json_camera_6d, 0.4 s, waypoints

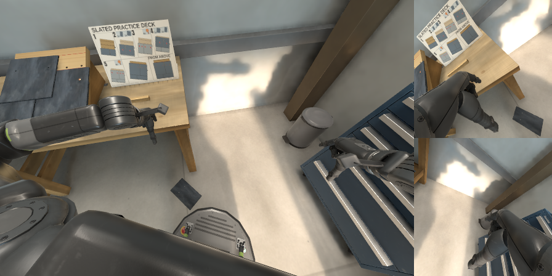R 391 73 453, 4 51 86, 20 -85 50, 72, tips 15 -12 123, 15 106 124, 6 44 75, -10 40 66, -22 38 60. L -213 -34 563, 6 58 81, 20 79 -58, 72, tips 15 13 123, 15 -106 123, 6 -43 74, -10 -40 67, -21 -39 60. Base. Head 15 50. Camera 1301, -3 -56 -83
{"right": {"position": [0.391, 0.073, 0.453], "rotation": [-0.979, -0.153, 0.136, 0.201, -0.845, 0.495], "gripper": 0.072, "thumb": [0.015, -0.012, 0.123], "index": [0.015, 0.106, 0.124], "middle": [0.006, 0.044, 0.075], "ring": [-0.010, 0.040, 0.066], "little": [-0.022, 0.038, 0.060]}, "left": {"position": [-0.213, -0.034, 0.563], "rotation": [0.978, -0.195, 0.071, 0.199, 0.793, -0.575], "gripper": 0.072, "thumb": [0.015, 0.013, 0.123], "index": [0.015, -0.106, 0.123], "middle": [0.006, -0.043, 0.074], "ring": [-0.010, -0.040, 0.067], "little": [-0.021, -0.039, 0.060]}, "base": [0.000, 0.000, 0.000], "head": [0.261, 0.872]}

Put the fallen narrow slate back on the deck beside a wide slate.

{"right": {"position": [0.381, 0.179, 0.520], "rotation": [-0.994, -0.073, 0.083, 0.107, -0.831, 0.546], "gripper": 0.071, "thumb": [0.015, -0.012, 0.123], "index": [0.015, 0.106, 0.124], "middle": [0.006, 0.043, 0.074], "ring": [-0.010, 0.040, 0.066], "little": [-0.021, 0.039, 0.060]}, "left": {"position": [-0.237, 0.110, 0.629], "rotation": [0.862, -0.439, 0.254, 0.485, 0.572, -0.661], "gripper": 0.072, "thumb": [0.015, 0.013, 0.123], "index": [0.015, -0.106, 0.123], "middle": [0.006, -0.043, 0.075], "ring": [-0.010, -0.040, 0.066], "little": [-0.021, -0.038, 0.060]}, "base": [0.000, 0.000, 0.000], "head": [0.260, 0.872]}
